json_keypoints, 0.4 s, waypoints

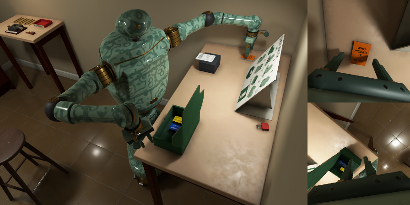R 483 -289 212, 5 24 -97, -31 -92 -25, 30. L 299 741 53, 1 0 -100, 28 -96 0, 85. Base. Camera 994 -563 983, -60 40 -69, 64 76 -12
{"right": {"points": [477.9, -318.7, 327.8, 491.2, -266.4, 217.7, 475.7, -312.5, 205.4]}, "left": {"points": [298.0, 741.0, 172.5, 313.9, 690.3, 52.7, 284.7, 791.5, 52.3]}, "base": [0.0, 0.0, 0.000]}

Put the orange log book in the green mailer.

{"right": {"points": [478.2, -318.8, 327.7, 491.4, -266.5, 217.6, 475.9, -312.6, 205.3]}, "left": {"points": [299.7, 741.5, 134.3, 315.2, 692.4, 14.5, 286.8, 790.7, 14.2]}, "base": [0.1, 0.1, 0.000]}
